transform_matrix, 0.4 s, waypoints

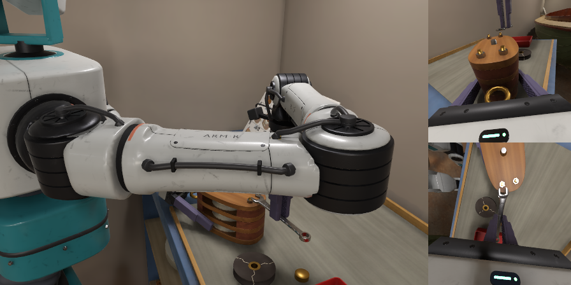R 438 -248 142, 0 -1 -100, 99 -13 0, 13. L 437 -59 34, 25 -92 -31, -96 -26 0, 98. Base. Camera -59 -652 552, 58 72 -38, 79 -62 1
right matrix: 0.127 0.992 -0.001 0.438 0.992 -0.127 -0.008 -0.248 -0.008 0.000 -1.000 0.142; gripper: 0.013
left matrix: 0.078 -0.965 0.251 0.437 -0.300 -0.262 -0.917 -0.059 0.951 -0.004 -0.310 0.034; gripper: 0.098
base: 0.000 0.000 0.000

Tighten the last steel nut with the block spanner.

right matrix: 0.128 0.992 0.000 0.437 0.992 -0.128 -0.006 -0.235 -0.006 0.001 -1.000 0.130; gripper: 0.000
left matrix: 0.082 -0.964 0.252 0.438 -0.298 -0.265 -0.917 -0.059 0.951 0.000 -0.309 0.034; gripper: 0.088
